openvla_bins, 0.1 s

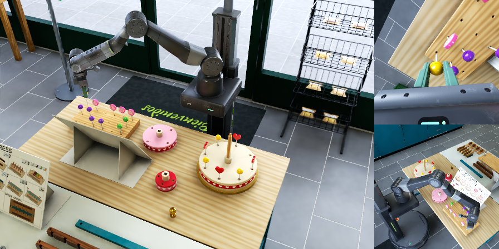R -553 -168 2050, 1 76 65, 33 61 -72, 27. Base. Camera 1346, -1 -76 -65

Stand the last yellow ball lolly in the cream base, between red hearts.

132 117 116 128 126 126 0 128 128 128
